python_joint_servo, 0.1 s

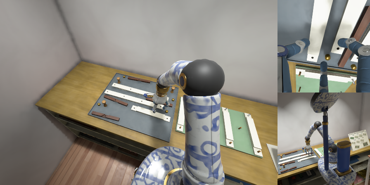R joints -28 34 -3 108 3 38 40, 460 193 87, 0 0 -100, 95 -30 -1, 67, tips 0 -42 147, 36 21 147, -35 21 146. Torso joints 574. Base. Camera 12 176 773, 60 21 -78, 33 -94 0
arm.servo_j([-0.490, 0.596, -0.053, 1.892, 0.057, 0.658, 0.703])
arm.gripper.move(0.067)
arm.move_thumb(0.000, -0.042, 0.147)
arm.move_index(0.036, 0.021, 0.147)
arm.move_middle(-0.035, 0.021, 0.146)
torso.move(0.574)
base.move(0.000, 0.000, 0.000)

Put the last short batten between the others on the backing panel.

arm.servo_j([-0.517, 0.618, -0.003, 1.870, 0.010, 0.657, 0.608])
arm.move_index(0.036, 0.021, 0.146)
